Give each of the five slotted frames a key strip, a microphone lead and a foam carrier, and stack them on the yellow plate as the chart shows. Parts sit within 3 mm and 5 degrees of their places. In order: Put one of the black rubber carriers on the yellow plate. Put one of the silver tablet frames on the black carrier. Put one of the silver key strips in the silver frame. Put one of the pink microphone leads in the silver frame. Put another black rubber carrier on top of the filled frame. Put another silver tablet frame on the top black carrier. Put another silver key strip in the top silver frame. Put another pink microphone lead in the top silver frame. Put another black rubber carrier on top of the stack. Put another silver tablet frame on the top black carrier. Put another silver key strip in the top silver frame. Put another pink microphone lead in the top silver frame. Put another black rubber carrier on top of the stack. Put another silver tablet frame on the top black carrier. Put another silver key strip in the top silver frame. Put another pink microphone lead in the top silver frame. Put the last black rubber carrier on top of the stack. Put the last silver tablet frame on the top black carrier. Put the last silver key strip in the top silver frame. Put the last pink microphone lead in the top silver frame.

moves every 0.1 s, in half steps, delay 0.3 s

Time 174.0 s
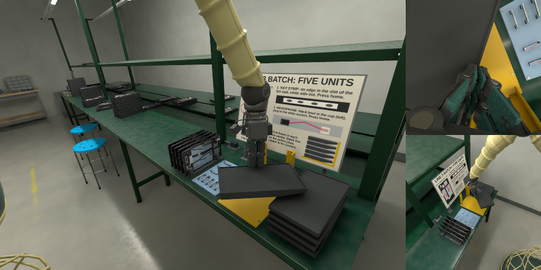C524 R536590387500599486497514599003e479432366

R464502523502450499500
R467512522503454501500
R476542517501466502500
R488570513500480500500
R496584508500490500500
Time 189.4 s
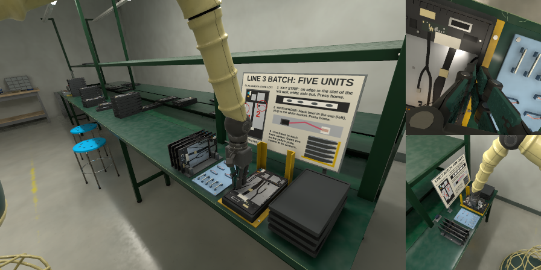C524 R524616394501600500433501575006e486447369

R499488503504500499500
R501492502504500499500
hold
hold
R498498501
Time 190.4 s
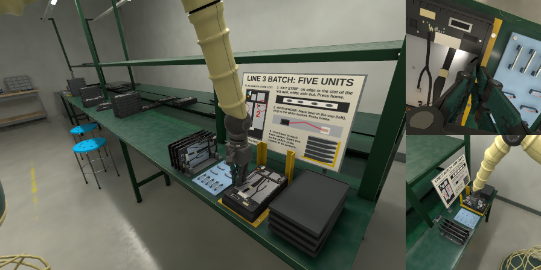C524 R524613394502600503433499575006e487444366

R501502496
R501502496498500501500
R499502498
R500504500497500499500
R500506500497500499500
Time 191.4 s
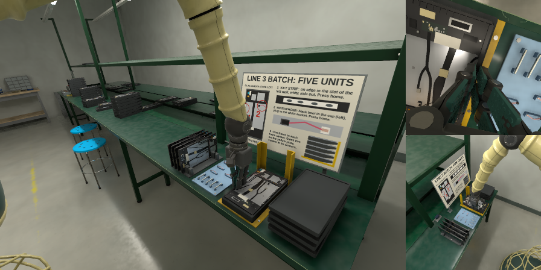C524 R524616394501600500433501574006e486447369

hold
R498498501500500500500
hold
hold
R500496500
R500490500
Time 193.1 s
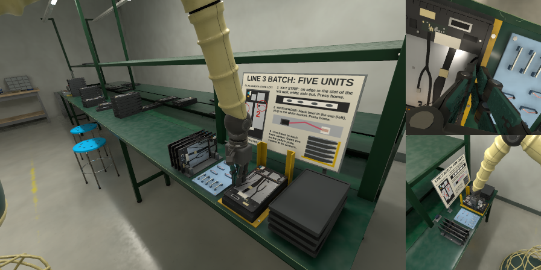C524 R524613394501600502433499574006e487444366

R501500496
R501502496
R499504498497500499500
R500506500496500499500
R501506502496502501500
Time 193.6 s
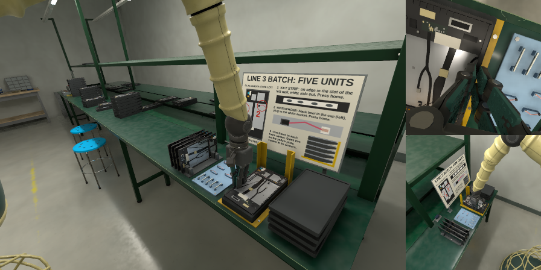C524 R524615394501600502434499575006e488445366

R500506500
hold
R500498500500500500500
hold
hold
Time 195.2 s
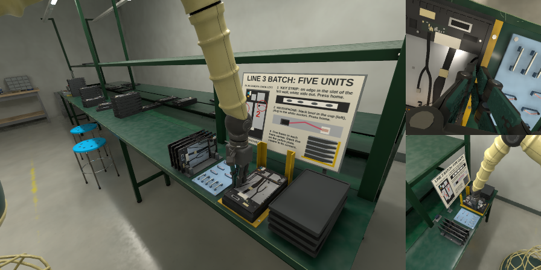C524 R524614394501600502434499575006e487445366

R499502503500498500500
R498504505
R499506503
hold
R501500496
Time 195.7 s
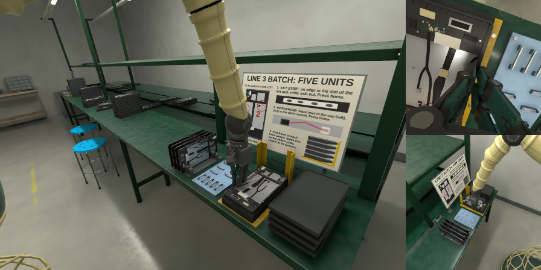C524 R524614394501600503433498574006e488445366

R500502494
R501504496497500499500
R500506500496500499500
R499506503496500499500
R498506501
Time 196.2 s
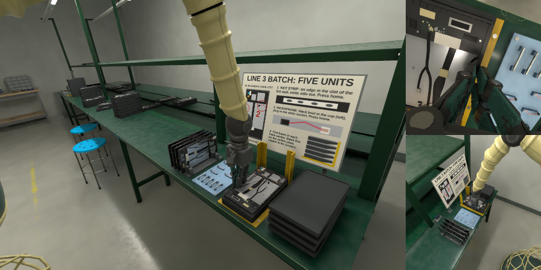C524 R524615394501600503433498574006e488446366

R500498500
hold
hold
R497498499
hold
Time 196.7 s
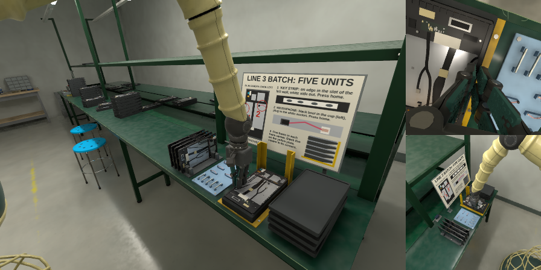C524 R525616394501600500433501574006e486447369

hold
R500492500
R499486503503500501500
R499486504504500501500
R499488504506500500500
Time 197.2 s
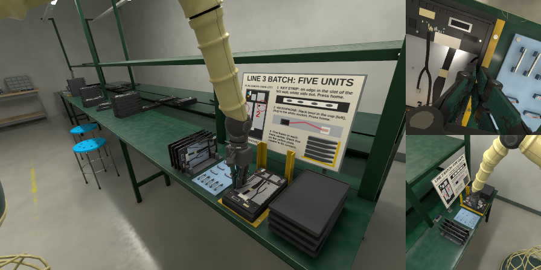C524 R524616394501600500433500574006e486447368

hold
hold
hold
R498500501
R499502496
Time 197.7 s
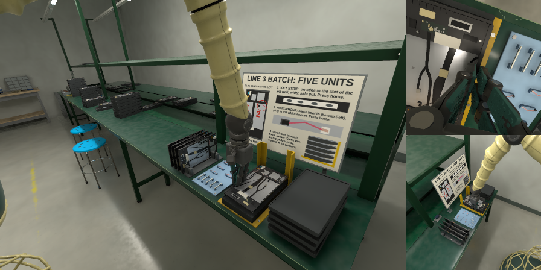C524 R524613395500600504433497574006e489444364

R500504494499502498500
R501506496
R499504498
R501502496
R501502496
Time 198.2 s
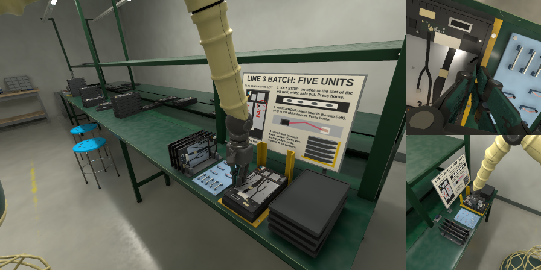C524 R524614394500600504433497575006e489445364

R499504498497500499500
R500498500500500500500
R500496500500500500500
hold
hold
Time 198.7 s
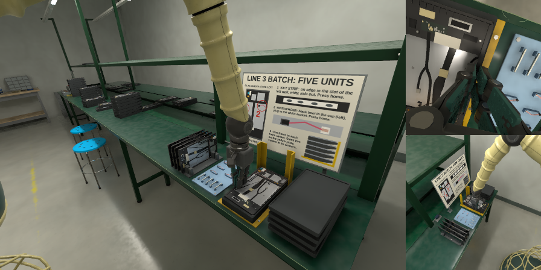C524 R525615393501600503433498575006e488446366

hold
hold
R499498498497500499500
R499502498
R498504501502500499500
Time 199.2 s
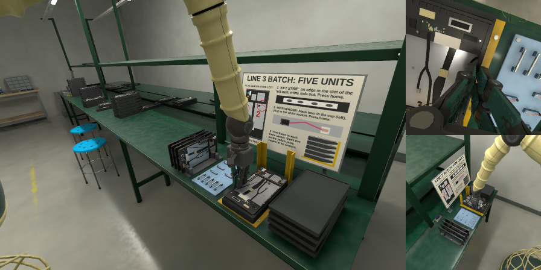C524 R525615393500600503434498575006e489445365

R500506500502500499500
R500506500498500501500
R500498500500500500500
hold
hold
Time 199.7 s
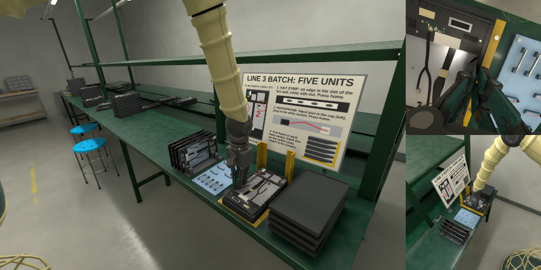C524 R525616393501600502433499575006e489446366

hold
hold
hold
R498492501
R499488503503500501500
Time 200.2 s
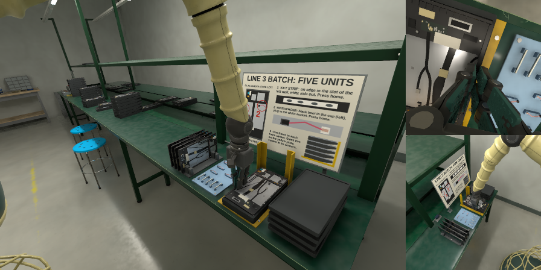C524 R525615393501600503433499574006e489446366

R499486504504500501500
R499490504506500500500
R499494503
hold
hold
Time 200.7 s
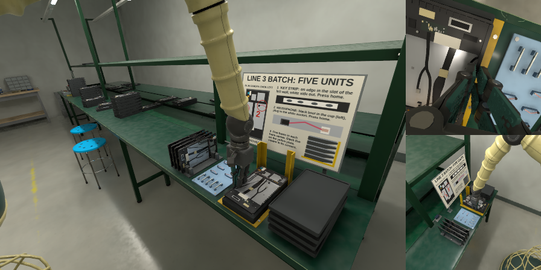C524 R525614394500600504434497575006e490445364

hold
hold
R499498498
hold
R499498498
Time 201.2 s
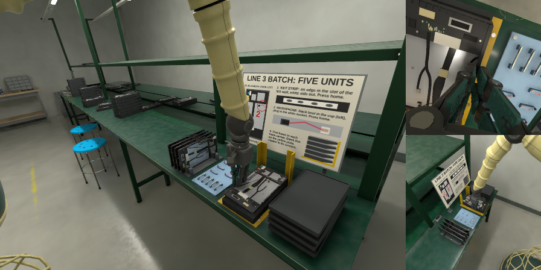C524 R525613394500600506433495575006e491444362

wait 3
R499500498
R499502496497496499500
R498504494
R497504499498498501500
R499504498498500501500
R499502496
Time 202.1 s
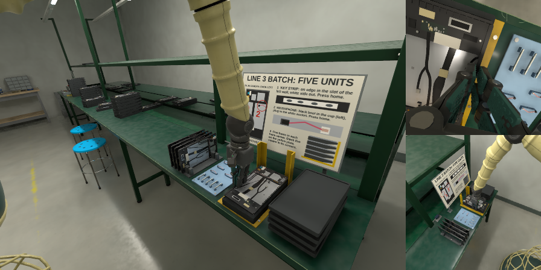C524 R525614393500600505432496573006e491444362

R499502496497500499500
R497502499497500499500
R498504501495500498500
R499506503495500498500
R499506503495500498500
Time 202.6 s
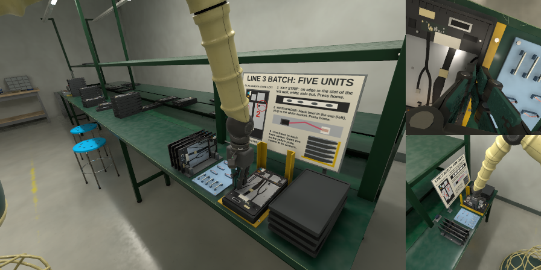C524 R524615392500600503432497573006e490445363

R500504500
R500504500500500500500
R500498500500500500500
hold
hold
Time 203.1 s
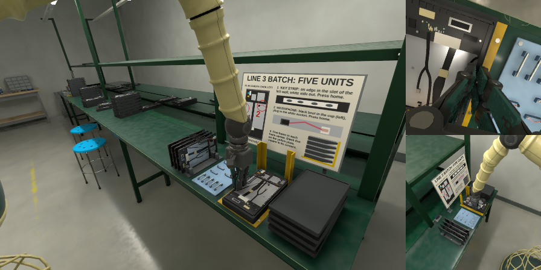C524 R524616393501600500432501573006e487447368

hold
hold
hold
R499498504500502500500
R501498508
R500498506500502500500
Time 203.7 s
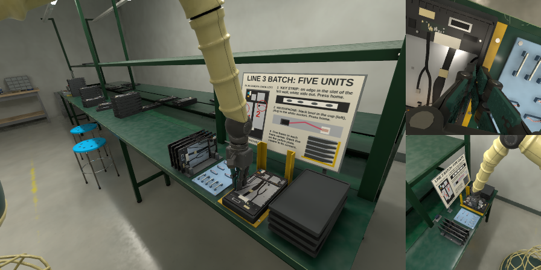C524 R524616393501600500432501573006e487447368

hold
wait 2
R501498497
hold
R500498500500500500514
R498498501500500500504
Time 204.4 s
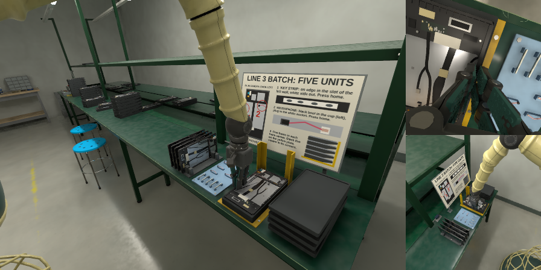C524 R524616394500600500433500574006e487447368

hold
R500492500
R500486500
R500488500
hold
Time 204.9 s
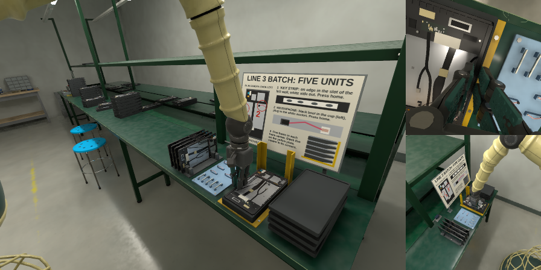C524 R525616394500600500433500574011e487447368

hold
hold
hold
R478498510
R454496520
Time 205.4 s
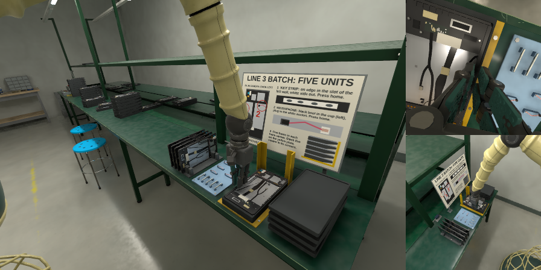C524 R525614394500600500433500574010e486445367

R434494530
R425498533
R442510527
R465520515
R487516505
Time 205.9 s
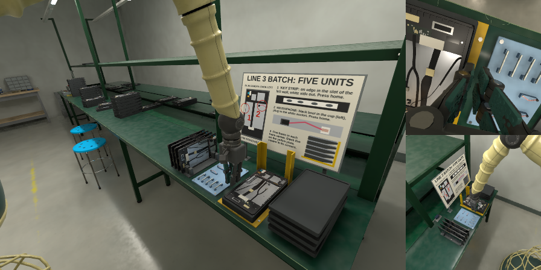C524 R517614397500600500433500574010e481444371

R496506501
hold
hold
hold
hold
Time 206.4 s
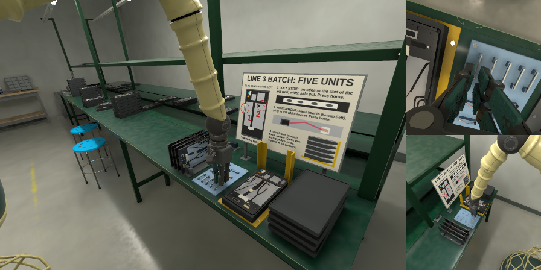C524 R508616401500600500433500574010e477445376

R498510501
R499518503
R499516503
R501508502
R500502500
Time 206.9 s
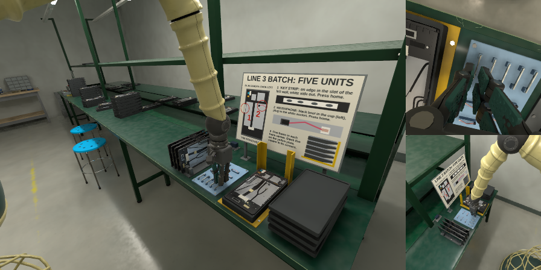C524 R508617401500600500433500574010e477446376

hold
hold
hold
R500500500
hold
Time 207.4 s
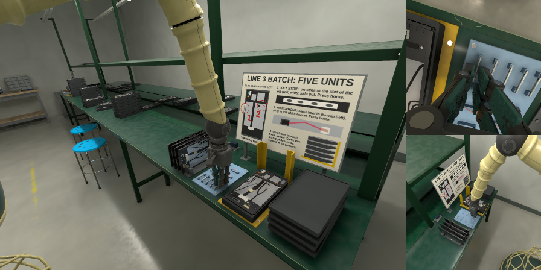C524 R508620402500600500433500574010e478448377

hold
R500500500501500502490
hold
R500500500
hold
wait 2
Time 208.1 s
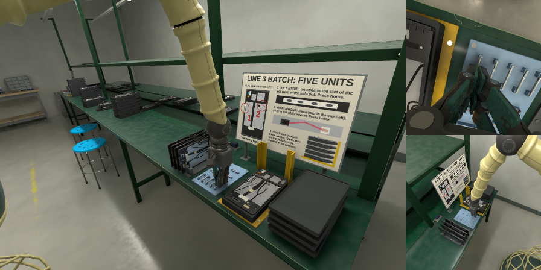C524 R508620402499600500433499574001e478448376

R513480502
R531464504
R563458510
R585468512
R600484513
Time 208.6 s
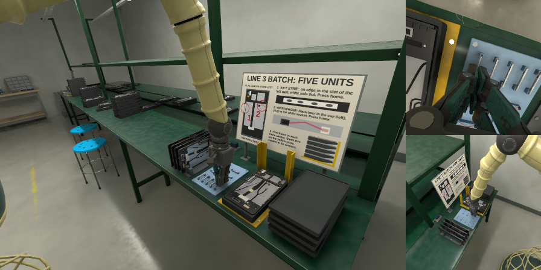C524 R509619402499600500433499574001e478448376

R598500512
R574510510
R549514506
R522510503
hold
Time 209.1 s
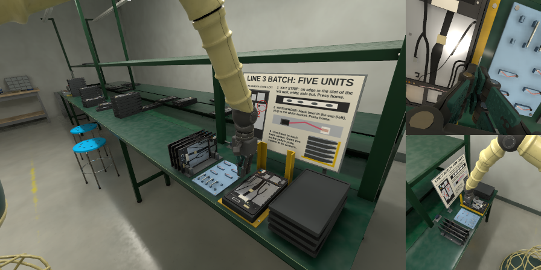C524 R533612405499600500433499574001e485449370

hold
hold
hold
hold
hold
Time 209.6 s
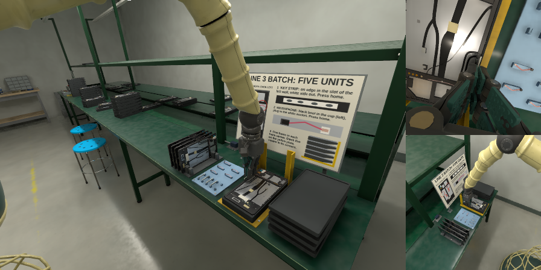C524 R537614406500600500433499574001e488453370

hold
R501498502
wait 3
R497500499
R497502499
R498506501
R500508500
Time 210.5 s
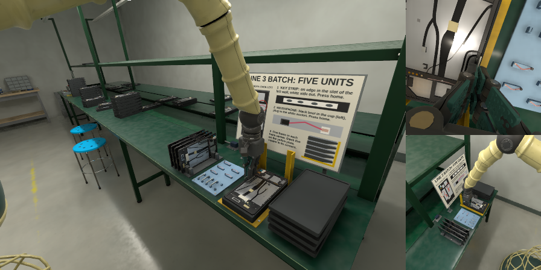C524 R537614406499600500433499574001e488453370

R500510500
R500510500
R500498500
hold
R500500500
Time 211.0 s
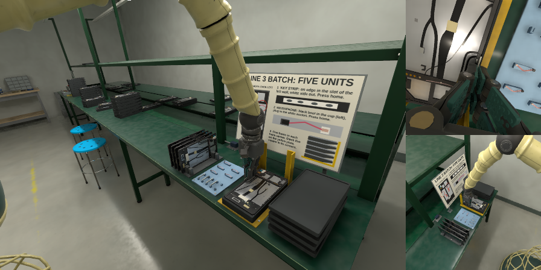C524 R537615406500600500433499574001e489454370

hold
hold
hold
R498498501
R498494501
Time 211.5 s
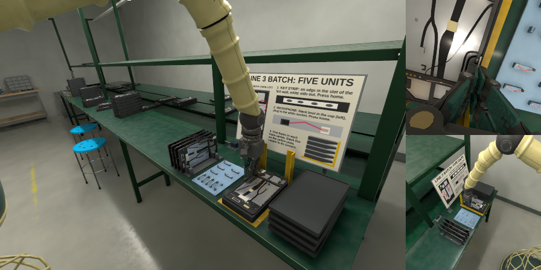C524 R537615406499600500433499574001e489454370

hold
hold
hold
hold
R499500498
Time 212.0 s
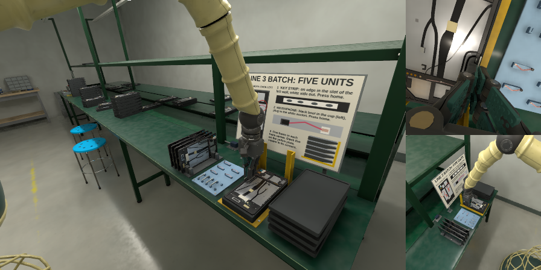C524 R537615406500600500433499574001e488453370

hold
R500504500
R500508500
R500512500
R500500500
hold
R500500500
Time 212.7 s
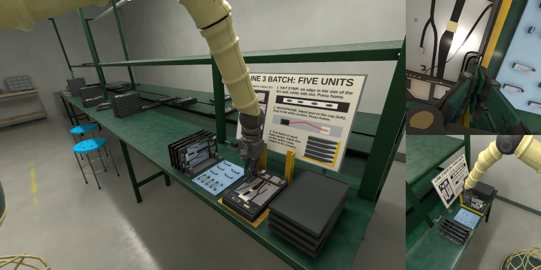C524 R537615406500600500433499574001e489454370

hold
hold
hold
hold
hold
R499498498500500500514
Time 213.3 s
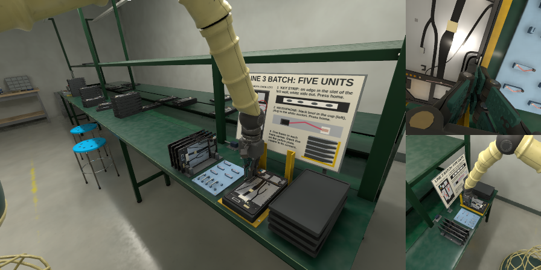C524 R537615406500600500433499574001e489454370

hold
R500498500500500500504
R500498500
R500494500
R500492500500500500493
hold
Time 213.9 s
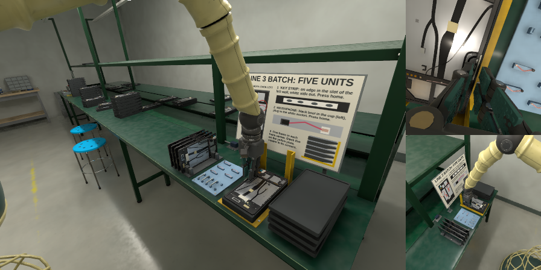C524 R537615406500600500433499574007e489453370

hold
R498504501
R498508501
R500508500
R500508500
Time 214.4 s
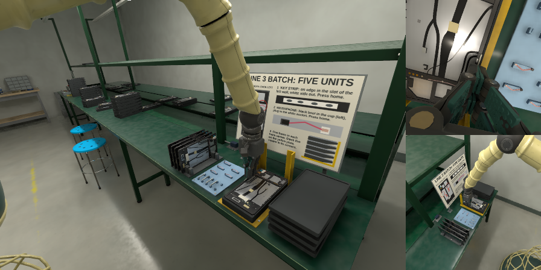C524 R537614406499600500433499574000e489453369

hold
hold
R494494502499494498503
R487486505499488498500
R479486512502476499500
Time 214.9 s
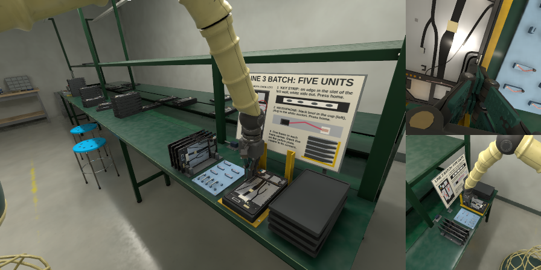C524 R537616406500600501433499574000e489454370

R472490516502464499500
R464496519503456497500
R457498524503450497500
R456498524503446497500
R456496524503444497500
